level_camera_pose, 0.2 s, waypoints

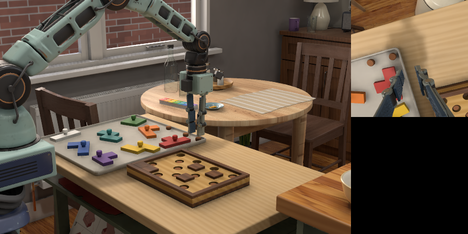R 60 509 1584, 0 100 -1, 64 -1 -77, 30. Base. Camera 578, 0 29 96, 100 1 0
R515627646500600499564499423030 B500500500

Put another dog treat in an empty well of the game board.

R511628659500600500564500423030
